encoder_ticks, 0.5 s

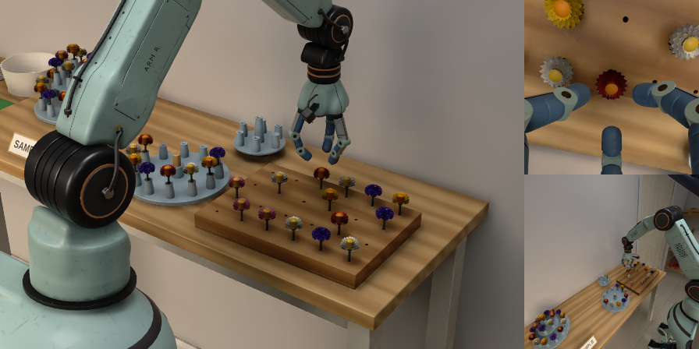R joints 9 25 97 1 49 -85, 493 -78 957, 0 0 -100, 26 97 0, 40, tips 0 -28 146, 24 14 147, -24 14 147. Torso joints 268. Base. Camera -748 -852 1713, 70 52 -48, 59 -81 -1
2147,2335,3153,2064,2608,1085,40,0,-28,146,24,14,147,-24,14,147,268,0,0,2048

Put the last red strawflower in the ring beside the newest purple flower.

2146,2368,3166,2064,2562,1085,38,0,-26,146,21,13,147,-21,12,147,268,0,0,2048
